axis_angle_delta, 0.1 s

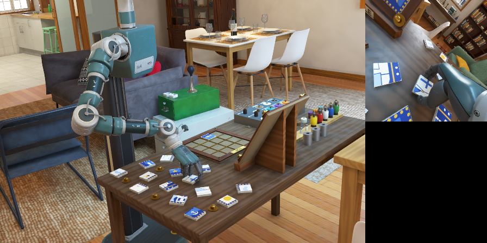R 465 -180 799, 0 0 -100, 100 -7 0, 50, tips 15 14 124, 23 80 125, 7 80 125, -10 41 58, -21 41 53. Base. Camera 1354 -1438 1605, -55 76 -34, 82 56 -7

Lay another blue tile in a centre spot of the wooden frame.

position: -0.3 1.4 2.9; rotation: 0.01 0.02 1.00 3.5; gripper: 3.6; thumb: 0.1 1.4 -0.2; index: -0.1 -0.6 -0.1; middle: 0.0 -0.9 -0.2; ring: -0.1 0.1 -0.1; little: 0.0 0.1 -0.1
base: 0.0 0.0 0.0
